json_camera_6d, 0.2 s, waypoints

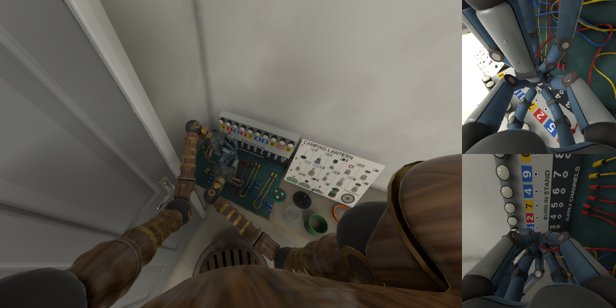R 15 17 936, 39 -68 63, -69 24 69, 0, tips 0 -12 179, 10 1 178, 0 8 177, -9 2 178. L 15 -20 948, 75 41 52, -62 72 31, 22, tips 0 21 179, 16 -1 176, 0 -21 179, -20 0 179. Base. Head -10 54. Camera 945, 0 -58 -81
{"right": {"position": [0.015, 0.017, 0.936], "rotation": [0.610, 0.699, 0.373, -0.689, 0.235, 0.685], "gripper": 0.000, "thumb": [0.000, -0.012, 0.179], "index": [0.010, 0.001, 0.178], "middle": [0.000, 0.008, 0.177], "ring": [-0.009, 0.002, 0.178]}, "left": {"position": [0.015, -0.020, 0.948], "rotation": [0.245, 0.555, -0.795, -0.617, 0.722, 0.314], "gripper": 0.022, "thumb": [0.000, 0.021, 0.179], "index": [0.016, -0.001, 0.176], "middle": [0.000, -0.021, 0.179], "ring": [-0.020, 0.000, 0.179]}, "base": [0.000, 0.000, 0.000], "head": [-0.183, 0.948]}

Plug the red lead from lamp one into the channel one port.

{"right": {"position": [0.014, 0.016, 0.937], "rotation": [0.611, 0.697, 0.375, -0.690, 0.236, 0.685], "gripper": 0.000, "thumb": [0.000, 0.011, 0.164], "index": [-0.019, 0.000, 0.156], "middle": [0.000, -0.019, 0.157], "ring": [0.021, 0.000, 0.157]}, "left": {"position": [0.015, -0.021, 0.946], "rotation": [0.251, 0.554, -0.794, -0.615, 0.724, 0.311], "gripper": 0.022, "thumb": [0.000, 0.021, 0.179], "index": [0.028, 0.004, 0.181], "middle": [0.000, -0.021, 0.179], "ring": [-0.020, 0.000, 0.179]}, "base": [0.000, 0.000, 0.000], "head": [-0.182, 0.947]}
